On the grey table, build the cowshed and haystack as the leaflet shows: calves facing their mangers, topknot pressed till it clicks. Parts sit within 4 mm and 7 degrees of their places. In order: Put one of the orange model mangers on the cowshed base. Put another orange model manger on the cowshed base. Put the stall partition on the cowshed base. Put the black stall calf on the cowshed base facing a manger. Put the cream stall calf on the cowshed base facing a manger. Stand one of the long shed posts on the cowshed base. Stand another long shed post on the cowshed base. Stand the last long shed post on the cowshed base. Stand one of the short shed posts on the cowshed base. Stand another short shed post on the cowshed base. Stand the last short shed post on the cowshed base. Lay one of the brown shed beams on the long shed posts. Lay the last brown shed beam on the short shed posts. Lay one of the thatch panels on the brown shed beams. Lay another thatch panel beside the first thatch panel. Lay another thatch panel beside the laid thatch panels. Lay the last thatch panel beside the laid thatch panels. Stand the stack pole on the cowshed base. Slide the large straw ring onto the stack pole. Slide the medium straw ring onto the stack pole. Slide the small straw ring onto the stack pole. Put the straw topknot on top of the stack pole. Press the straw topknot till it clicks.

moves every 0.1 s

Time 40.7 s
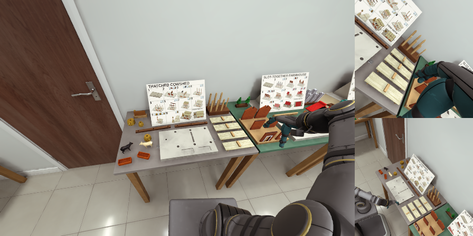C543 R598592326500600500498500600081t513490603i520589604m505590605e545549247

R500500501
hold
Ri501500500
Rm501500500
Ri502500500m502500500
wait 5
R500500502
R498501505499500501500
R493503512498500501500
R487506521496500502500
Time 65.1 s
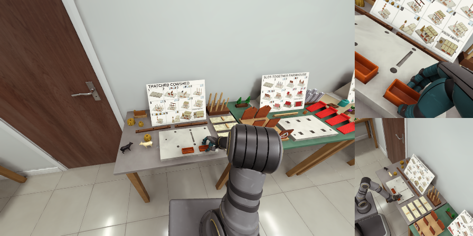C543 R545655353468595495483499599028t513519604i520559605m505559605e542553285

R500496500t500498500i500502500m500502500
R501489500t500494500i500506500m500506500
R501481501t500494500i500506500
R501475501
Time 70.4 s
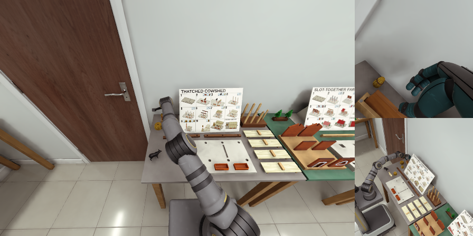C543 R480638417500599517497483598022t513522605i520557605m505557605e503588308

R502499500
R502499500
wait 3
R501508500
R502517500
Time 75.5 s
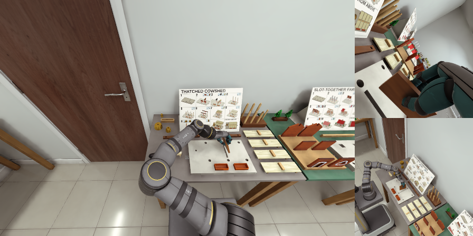C543 R568642351545588482589457513003t513531604i520547605m505547605e483597288

R504509499
hold
R501501500
hold
hold
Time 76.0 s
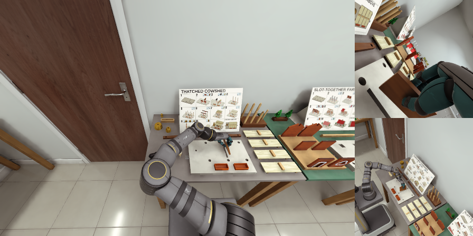C543 R569644350546587482589456512003t513531604i520547605m505547605e483599289

hold
hold
R500500500
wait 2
R500500501
hold
Rt500515494i499493497
hold
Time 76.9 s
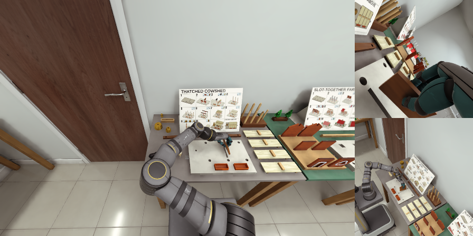C543 R569644350546587482589456512003t513531604i520547605m505547605e483599288

R501502500500500501500
R501506501500499502500
R500510501500498503500
R500510502
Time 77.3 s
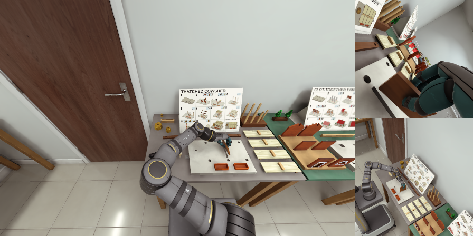C543 R569647351544588482590458513003t513531604i521547605m505547605e483598289

R498508502
R496505504
R496503504500501504500
R501503505500502512500
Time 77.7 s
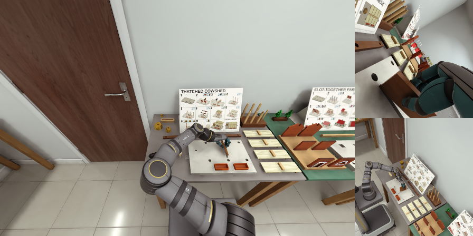C543 R567648352542589482591460513003t513531604i521547605m505546605e483599289

R506503504500504519500e518472515
R511503502501504523500
R512504500505504522500
R511506497510503519500
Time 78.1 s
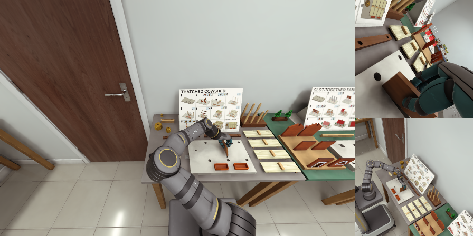C543 R569650352519597483598482508003t512531604i521547605m505546604e489589294

R509507495514502514500t502516494
R506508493516500508500
R503506494514500503500
R502504496509500501500
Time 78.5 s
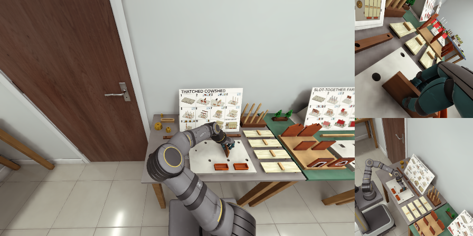C543 R571652350510600499599490505003t512531604i521547605m505546604e492582292

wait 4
Rt501508498i499497499m500496499
R501501500t499500500i500499500m500499500
Rt500499500i500501500m500501500
R500500500t500499500i500502500m500502500
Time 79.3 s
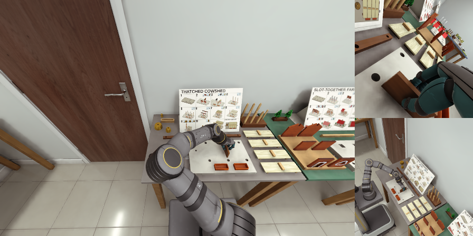C543 R571652350509600501599491505006t512529605i521547605m505547605e492581291

R500499501t500498500i500503500m500503500
R500496501t500498500i500503500m500503500
R501491501t500492500i500508500m500508500
R501484500m500508500
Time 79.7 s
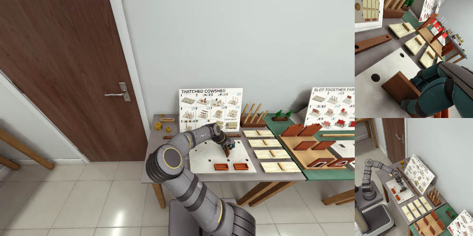C543 R571651350509600501599491505012t512526605i521551605m505551605e492581290

R501470500i499506500
R501455500
R501443500
R501439500
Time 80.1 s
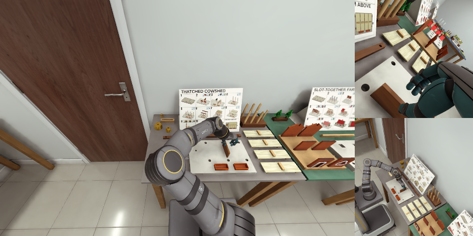C543 R571639350509600501599491505024t512521605i520557605m505557605e492577286

R501448500
R501462500
R501478500
hold
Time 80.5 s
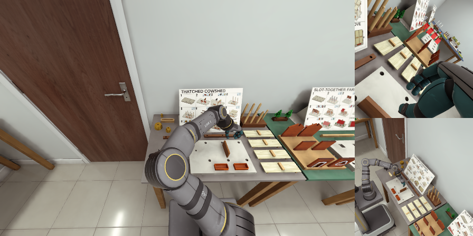C543 R571625350509600501599491505024t512521605i520557605m505557605e494573283

hold
hold
hold
R500501501499499500500
R494504503498495501500
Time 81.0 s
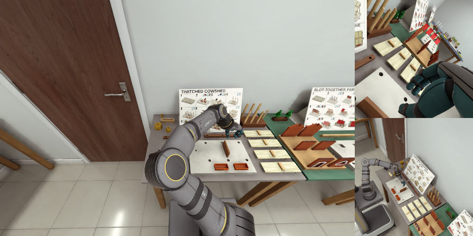C543 R571624350509600501599491505024t512521605i520557605m505557605e494573283

R483509507495487502500e505490490
R468516512492475504500e510481482
R449523517489463505500e517473475
R428527519488451506500e525467470
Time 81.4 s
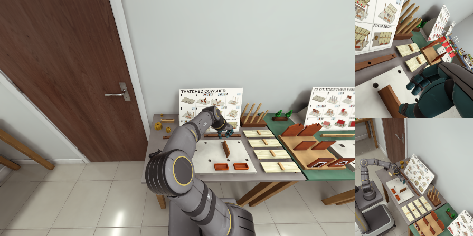C543 R559629354506600493594496534024t512521605i520557605m505557605e496568279

R407529517488441506500e533464468
R387526512490433506500e542464468
R372520502493427507500e548466472
R363511489498425508500e553470478
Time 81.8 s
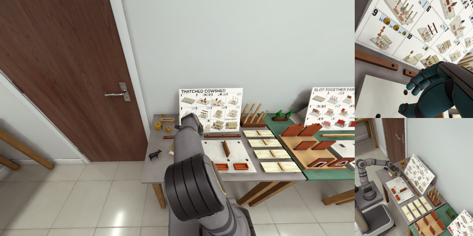C543 R523638357508599487546508589024t512521605i520557605m505557605e508556268

R364500475502428509500e554475484
R375491465505434510500
R394486461506444510500
R420485464506457509500
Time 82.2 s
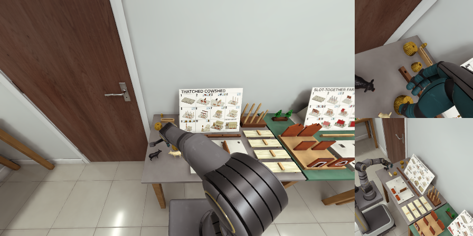C543 R483636347505600497475504597024t512521605i520557605m505557605e524550264

R448488473504472507500
R474492485502485504500
R490496494
hold
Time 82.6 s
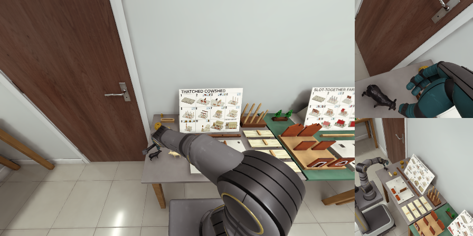C543 R473633341501600500457500590024t512521605i520557605m505557605e529549264

hold
hold
R502505500t501498500i500503500m500503500
R502510500t501494500i500507500m500507500
R502514500500500501500
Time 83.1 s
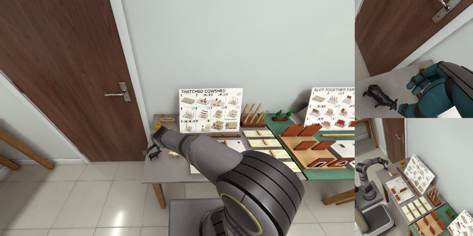C543 R473634341500600500457500590028t513519605i520560605m505560605e528549264

R501514501
R501510501t500498500
hold
hold
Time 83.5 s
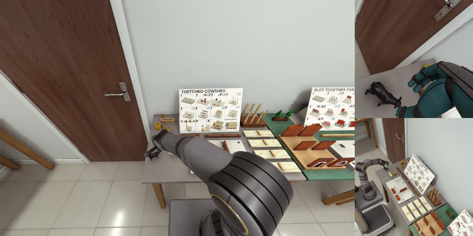C543 R473638341500600500457500590037t513515605i520564605m505564605e526549264

hold
hold
R494507500500501500500
R488515500
R483528500
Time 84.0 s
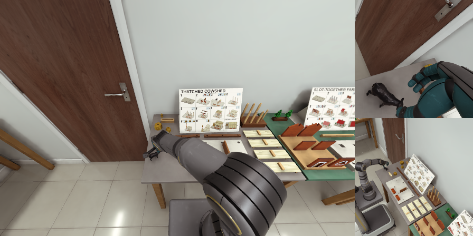C543 R472640341500600500458500591037t513515605i520564605m505564605e522550264

R483538500500501500500t500502500i500498500m500498500
R488540500t500504499i500499500m500499500
R494535500499501500500t500508499i500497500m500497500
R498522500t500505500i500496500m500496500
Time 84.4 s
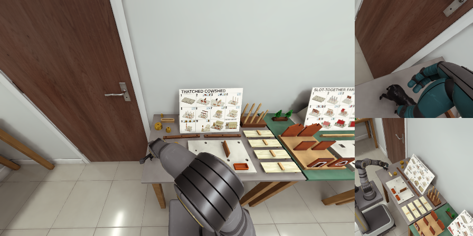C543 R467652341500600500459500591032t513518604i520563605m505563605e512554267

Ri500496500m500496500
Rt500502500i500496500m500495500
R501500501t500503500i500496500m500496500
Rt500503500i500496500m500496500
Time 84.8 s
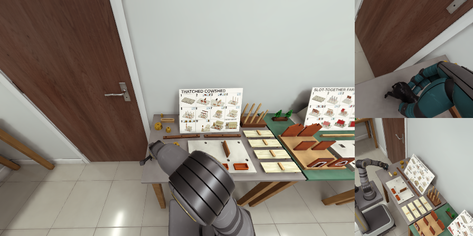C543 R467655341500600499459501591023t513522604i520558605m505557605e510555268

Rt500503500i500496500m500496500
Rt500503500i500496500m500496500
Rt500499500i500501500m500500501
Rt500505498i500499499m500499499
Rt500510497i499497499m500497498
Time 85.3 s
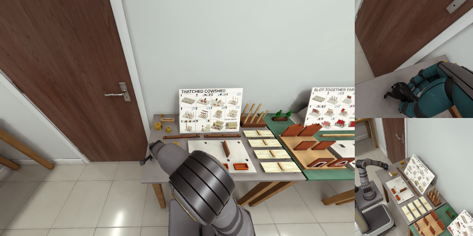C543 R467655341500600499459501591020t513523604i520556605m505555606e510555269

Rt501514496i499494498m500494497
Rt501512497
Rt501511497i499494498
hold
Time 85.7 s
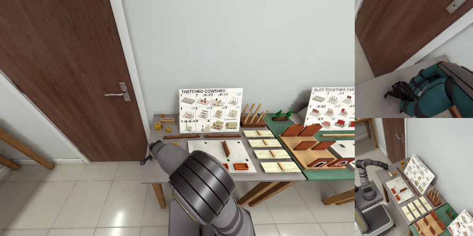C543 R467655341500600499459501591017t513525604i520555605m506555605e510555269

Rm499494498
Ri500494499
hold
hold
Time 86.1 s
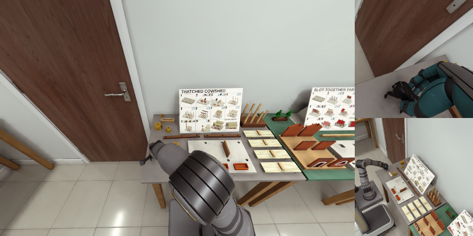C543 R467655341500600499459501591017t513525604i520555605m505555605e510555269

R501491500
R501479500
R501459501
R504444501500502500500
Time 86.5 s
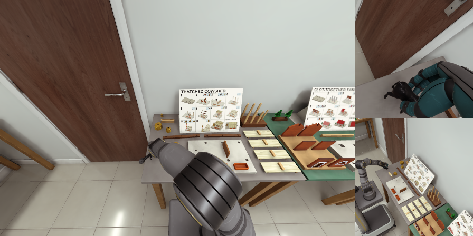C543 R467649341500600500459500591017t513525604i520555605m505555605e513553266

R519445503498509501500
R535456504496517502500
R549471506493524503500
R560486507492530502500e567494521
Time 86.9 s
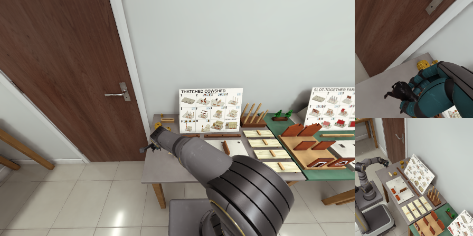C543 R475633342497600497472503596017t513525604i520555605m505555605e527549263

R568497509492535501500e564499524
R576502511494541500500e552502516
R581503510495546498500e533502504
R585504508495549496500e516501497
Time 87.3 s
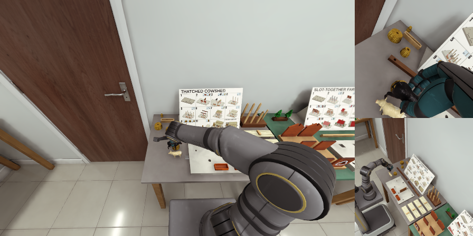C543 R498633344493599490514511598017t513525604i520555605m505555605e545549269

R585506507495551495500e499499495
R584507506497552493500
R582507505499552492500
R580507503502553491500
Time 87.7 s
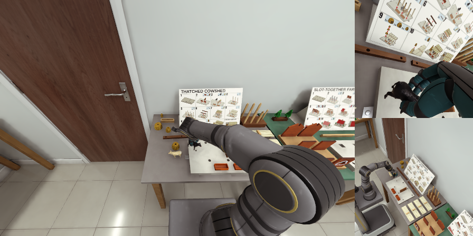C543 R525635347493599489566512574017t513525604i520555605m505555605e542548268

R577507502504554491500
R573510502507553491500
R569515501509551491500
R554520501508540492500
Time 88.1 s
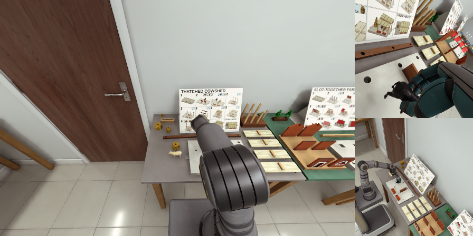C543 R549638348499600498597502525017t513525604i520555605m505555605e519552272

R534524500505525495500
R516521500
hold
R502506500500501500500
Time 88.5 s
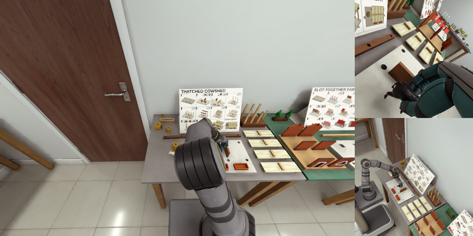C543 R558645348503600502600497503017t513525604i520555605m505555605e511557279

hold
hold
hold
R500502500502500498500
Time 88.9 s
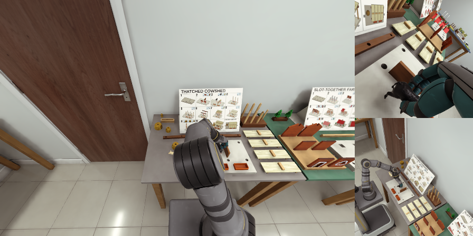C543 R558645348503600502600497502017t513525604i520555605m505555605e511558280

R499504500503500497500
R499507500503500497500
R500508500
R501507500
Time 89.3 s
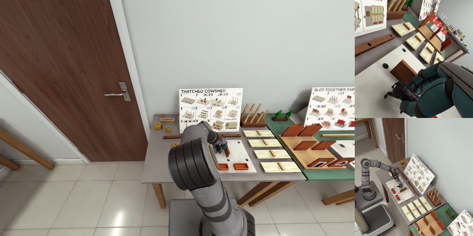C543 R557647348506600505600494502017t513525604i520555605m505555605e509559280

R501506500
hold
hold
hold
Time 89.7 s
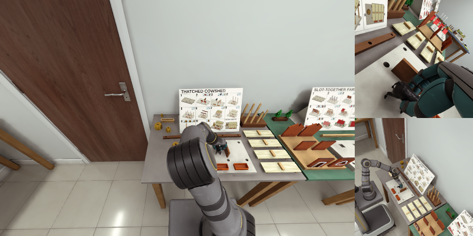C543 R557649348506600505600494502017t513525604i520555605m505555605e508560280

hold
Rt500505499i499497499m500497499
R501501500t500499500i500499500m500499500
R501500500i500501500m500501500
Rt500499500i500502500m500502500
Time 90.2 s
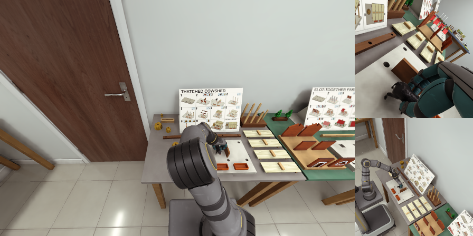C543 R558649348506600505600494502019t513523604i520555605m505555605e508560280

R500498501t500499500i500503500m500503500
R500496501t500498500i500503500m500503500
R500491501t500494500i500506500m500506500
R501485500t500494500
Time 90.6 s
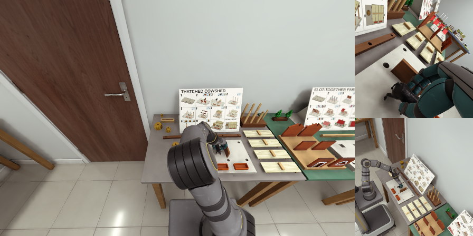C543 R557648348506600506600494502025t513521604i520559605m505559605e508559280

R501471500t500495500m500504500
R501456500t500497500
R501445500
R501441500
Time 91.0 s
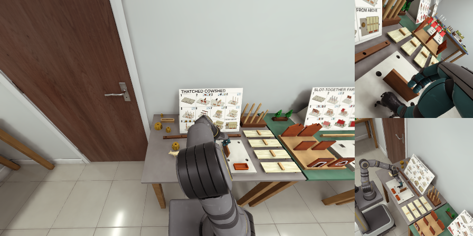C543 R557635348506600506600494502034t513516604i520563605m505563605e514555274

R501451500
R501464500
R501479500
hold
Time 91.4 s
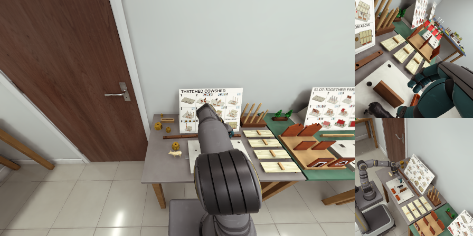C543 R557622348506600506600494502034t513516604i520563605m505563605e520551268

hold
hold
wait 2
R500503500498499500500
R496510498495495500500e508498502
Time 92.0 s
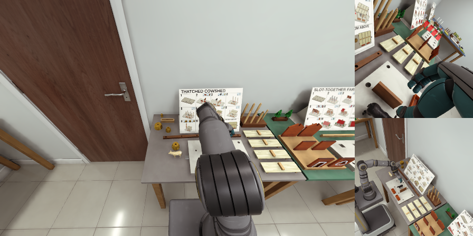C543 R557621348506600505600494502034t513516604i520563605m505563605e520551268

R490518495491489501500e520495502
R483524493489482503500e535492501
R475523493489475504500e546491498
R468515495492470504500
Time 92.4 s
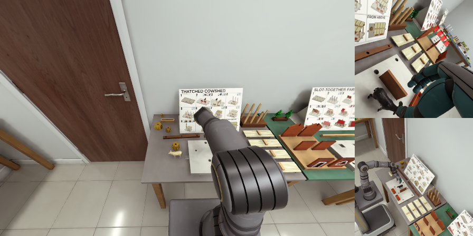C543 R553628345504600495598497520034t513516604i520563605m505563605e529549269

R463503498498467503500e557495488
R463491500503467502500e555499483
R468482501507471501500e548502481
R475478502509477500500e536503482
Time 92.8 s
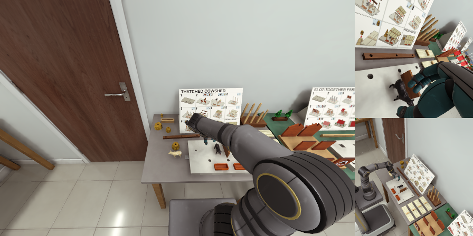C543 R541627345504600496585499553034t513516604i520563605m505563605e546548265

R483482502507485500500
R491490501504492500500
R497496501
hold
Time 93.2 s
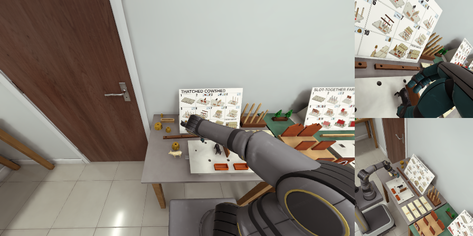C543 R536623345504600503577495564034t513516604i520563605m505563605e552549261

hold
hold
R495503500500495500500t500498500i500501500m500501500
R488506499499489500500
R475513497499477501500
